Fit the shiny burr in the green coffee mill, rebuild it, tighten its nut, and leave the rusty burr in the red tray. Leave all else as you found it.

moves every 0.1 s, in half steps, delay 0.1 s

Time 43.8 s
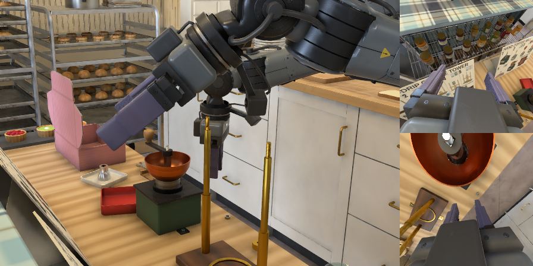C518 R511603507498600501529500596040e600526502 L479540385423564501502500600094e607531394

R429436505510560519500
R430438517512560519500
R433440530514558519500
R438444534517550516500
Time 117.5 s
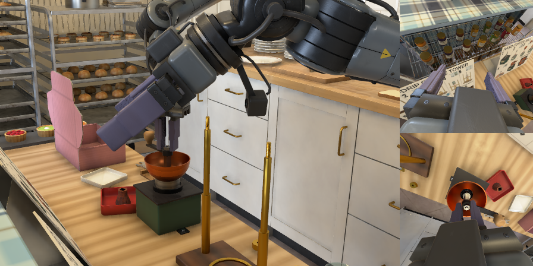C518 R486593515500600500403500526021e530496567 L479540385424564502502500600094e607532394

R500498500500390500500
R500500500500390500500
R500500500500390500500
R500500500500390502500
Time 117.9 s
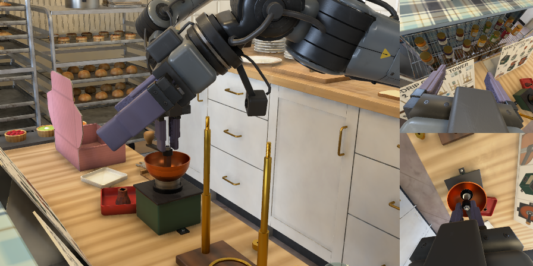C518 R486593515500600500416500445021e528493567 L479540385424564502502500600094e607532394

R500500500500390500500
R500500500500390500500
R498500500500390500500
R502500502500390500500
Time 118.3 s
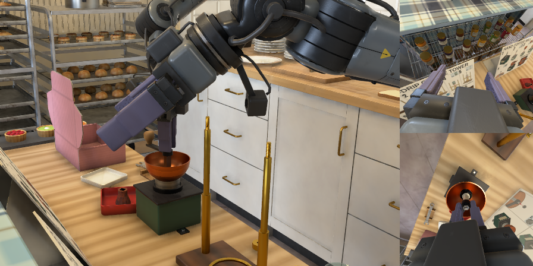C518 R486593515500600500485500401021e526491568 L479540385424564502502500600094e607532394

R500500500500390500500
R500500500500390500500
R500500500500390500500
R500498500500398500500
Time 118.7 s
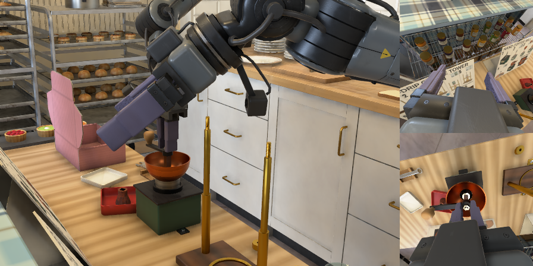C518 R486593515500600500563500423021e524488568 L479540385424564502502500600094e607532394

R500500498500436500500
hold
R500500500
R500500500500500500479
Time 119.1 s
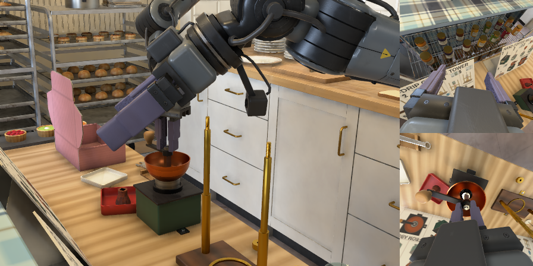C518 R486593515500600500588500452021e523487568 L479540385424564502502500600094e607532394

hold
R500500500
hold
hold
hold
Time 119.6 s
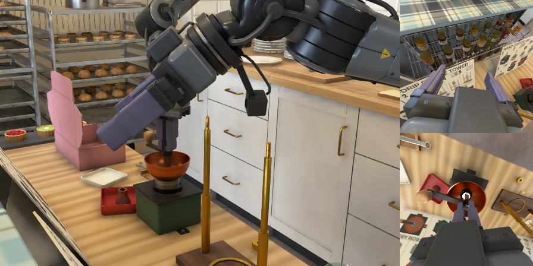C518 R486593515500600501588501452012e523487568 L479540385424564502502500600094e607532394

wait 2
R502500500498546500500
R502500500498592500500
R502500500500608500500
R502500500500610498500
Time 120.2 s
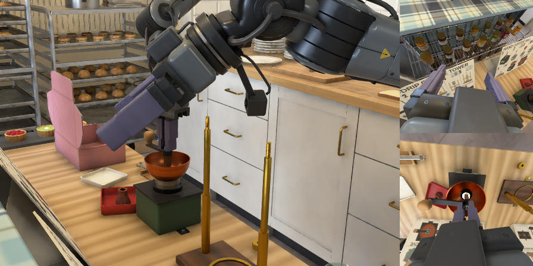C518 R486593515500600500567500425012e524488568 L479540385424564502502500600094e607532394

R502500500500610498500
R502500500500610500500
R502500500500610500500
R502500500500610500500e506506499
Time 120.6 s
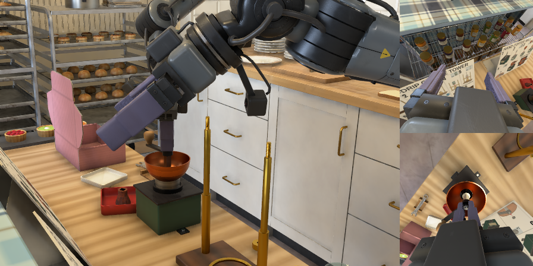C518 R486593515500600500489500401012e526490568 L479540385424564502502500600094e607532394

R502500498500610500500
R502500498498610500500
R502500498498610500500
R502500498500610498500
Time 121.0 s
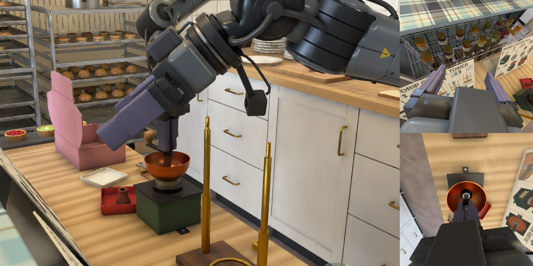C518 R486593515499600500419500441012e528492568 L479540385424564502502500600094e607531394

R502500498500610498500
R500500498498610500500
R500500498498610500500
R500500498500610500500
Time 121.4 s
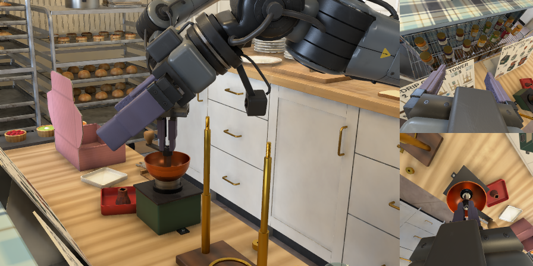C518 R486593515500600500402500521012e530495567 L479540385424564502502500600094e607531394

R500500498500610500500
R500500498500610500500
R500500498500610500500
R500500500500602500510
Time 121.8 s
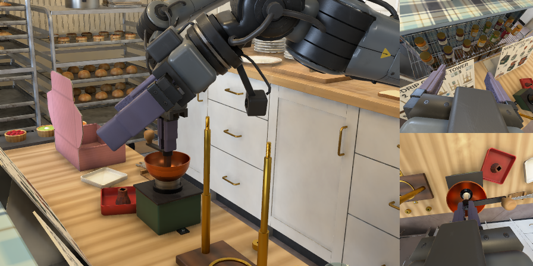C518 R486593515500600501450500587012e533499566 L479540385424564502502500600094e607531394

R500500500498564502509
hold
R500500500500504500500
R500500500500492500500
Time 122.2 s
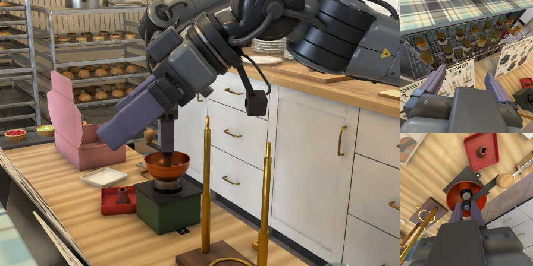C518 R486593515500600500497500600022e535501565 L479540385424564502502500600094e607531394

R500500500500452500500
R500500500500412500500
R498498500500394500500
R500500500500392500500
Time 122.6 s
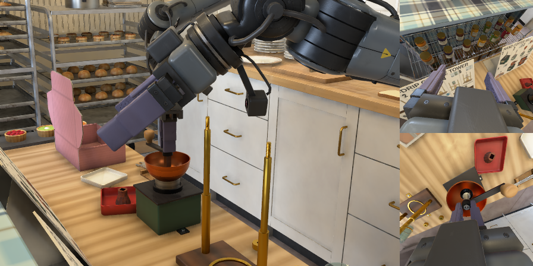C518 R486593515500600500463500593021e534500566 L479540385424564502502500600094e607531394

R500500500500390500500
R500500500500390500500
R500498500500390500500
R500498500500390500500
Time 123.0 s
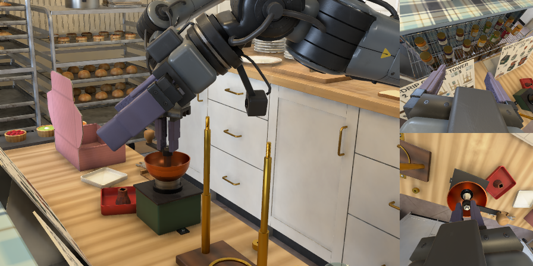C518 R486593515500600500406500535021e531496567 L479540385424564502502500600094e607531394

R500500500500390500500
R500500500500390500500
R500500500500390502500
R500500500500390502500
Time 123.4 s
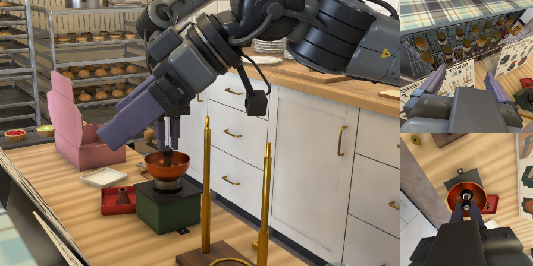C518 R486593515500600500411500454021e528493567 L479540385424564502502500600094e607531394

R500500500500390500500
R500500500500390500500
R500500502500390500500
R500498502500390500500
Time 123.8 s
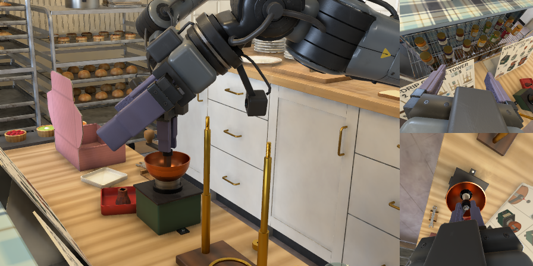C518 R486593515500600500475500403021e526491568 L479540385424564502502500600094e607531394

R500498500500392500500
R500500498500390500500
R500500498500390500500
R500500500500398500500
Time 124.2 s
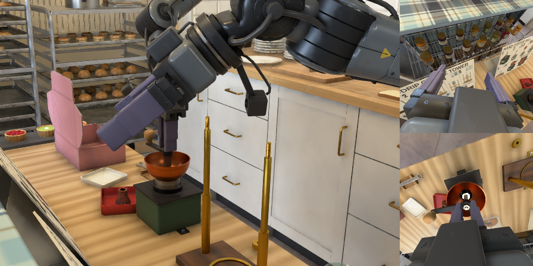C518 R486593515500600500555500416021e524488568 L479540385424564502502500600094e607531394

R500500500500436500500
R500500500500478500500
hold
R500500500500500500479
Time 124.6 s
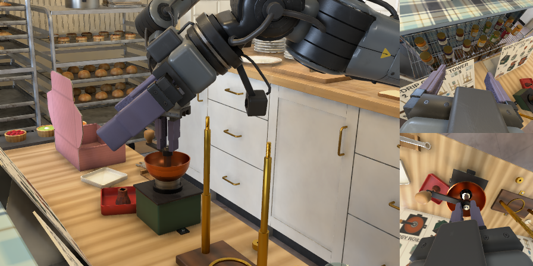C518 R486593515500600500588500453021e523487568 L479540385424564502502500600094e607531394

hold
hold
hold
hold
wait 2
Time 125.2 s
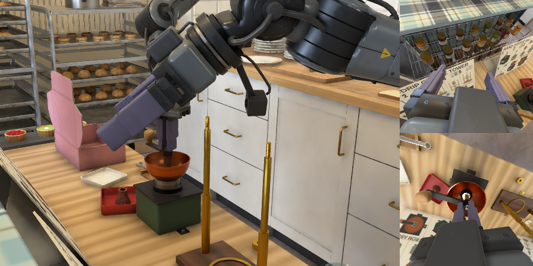C518 R486593515500600500588500453012e523487568 L479540385424564502502500600094e607531394

hold
R500500500500544500500
R500500500498588500500e504502502
R500500500500604500500
R500500500500604500500
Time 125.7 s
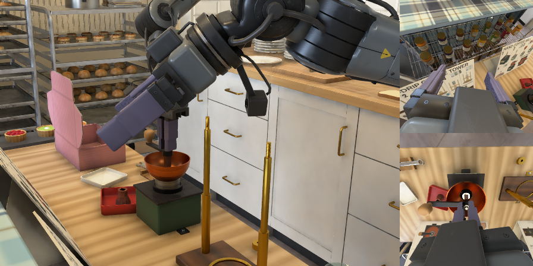C518 R486593515500600500560500420012e523488568 L479540385424564502502500600094e607532394

R500500500500604500500
R500500500500604500500
R500500500500604500500
R500500500500606500500
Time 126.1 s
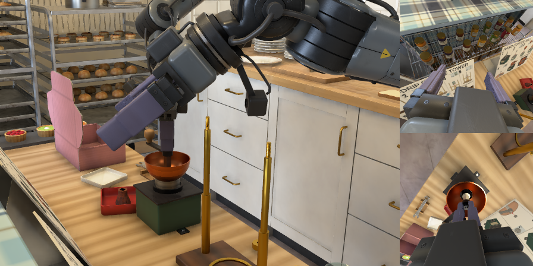C518 R486593515500600500486500401012e525490568 L479540385424564502502500600094e607532394

R500500500500606500500
R500500500500604500500
R500500500500604500500
R500500500500604500500
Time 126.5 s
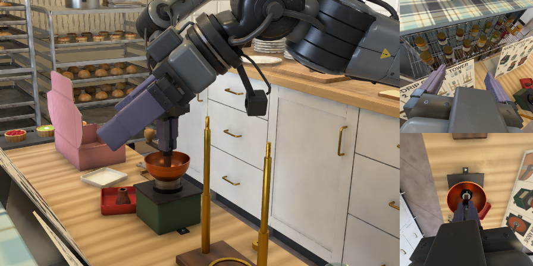C518 R486593515500600500419500441012e527492568 L479540385424564502502500600094e607532394

R500500500500604500500
R500500500500604500500
R500500500500604500500
R500500500500604500500
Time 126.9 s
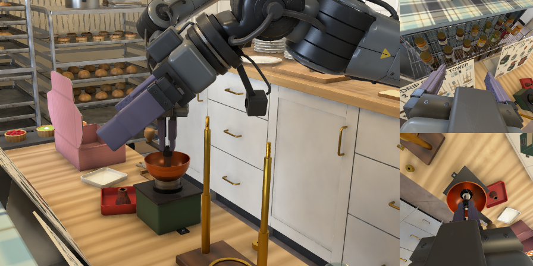C518 R486593515500600500401500517012e530495567 L479540385424564502502500600094e607532394

R502500500500604500500
R502500500498604500500
R502500500498604500500
R500500500500604500500e507510495
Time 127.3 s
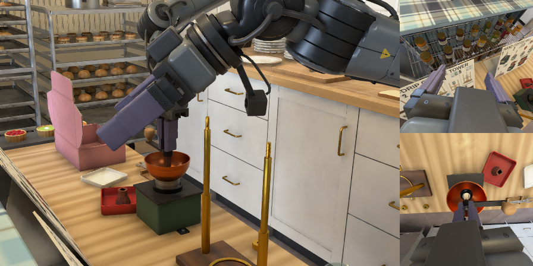C518 R486593515500600500442500582012e533498566 L479540385424564502502500600094e607532394

R500500500500606498500
R502500500498598500512
R502500500500560500500
R502500500500520500500
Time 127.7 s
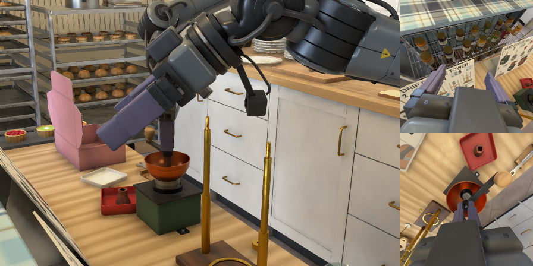C518 R486593515500600500512500599012e535501565 L479540385424564502502500600094e607532394

hold
hold
hold
hold
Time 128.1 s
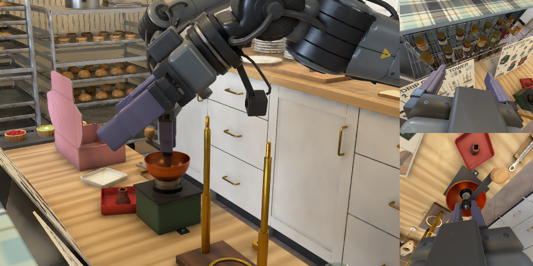C518 R486593515500600500515500599024e535501565 L479540385424564502502500600094e607532394

hold
R498484500500502500508
R500470502e489480511
R502466516500504500500e492462525
R508474537500508504500e508454537
